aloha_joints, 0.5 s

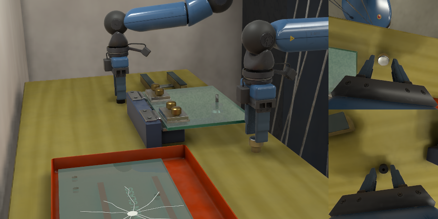R joints 7 19 65 0 -85 -7, 544 -276 29, 0 0 -100, 0 100 0, 41. L joints 5 -22 113 0 -92 -5, 298 235 46, 0 0 -100, 0 100 0, 49. Torso joints 845. Base. Camera 747 1277 454, -21 -93 -30, -97 23 -3
[0.090, -0.378, 1.974, 0.003, -1.598, -0.090, 0.52, 0.130, 0.339, 1.138, 0.003, -1.478, -0.131, 0.43, 0.845, 0.000, 0.000, 0.000]

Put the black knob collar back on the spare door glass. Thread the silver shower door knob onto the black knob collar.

[0.090, -0.371, 1.902, 0.003, -1.533, -0.091, 0.22, 0.130, 0.351, 1.072, 0.003, -1.423, -0.131, 0.17, 0.845, 0.000, 0.000, 0.000]
